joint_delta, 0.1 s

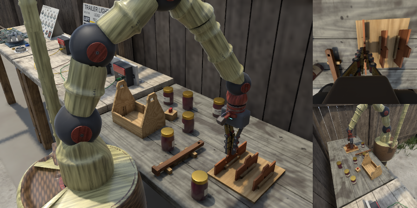R joints 0 19 29 98 0 33 -21, 568 3 78, 0 0 -100, 36 -93 0, 5. Torso joints 265. Camera 14 -703 767, 30 82 -49, 93 -37 -5

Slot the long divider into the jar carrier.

R498483491505500521502495
